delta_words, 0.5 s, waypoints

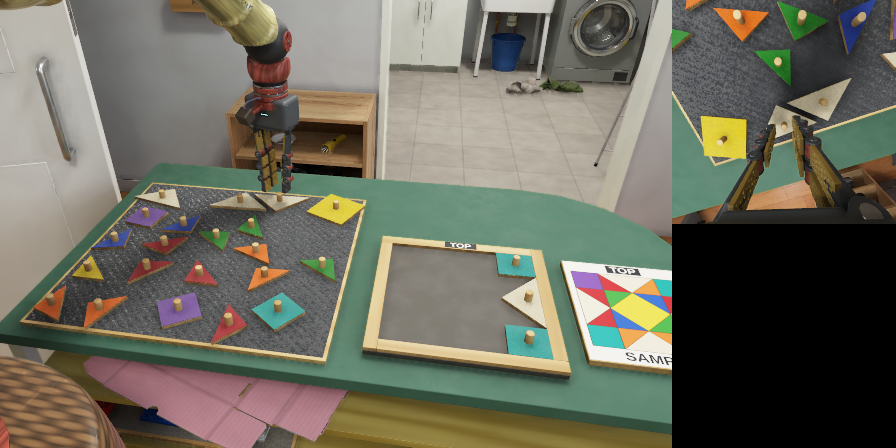R -123 518 952, 0 100 0, -89 0 46, 26. Camera 1430, -1 55 84, 100 1 0

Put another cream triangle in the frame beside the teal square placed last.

R right 1 down 24 away 1 tipaway 0
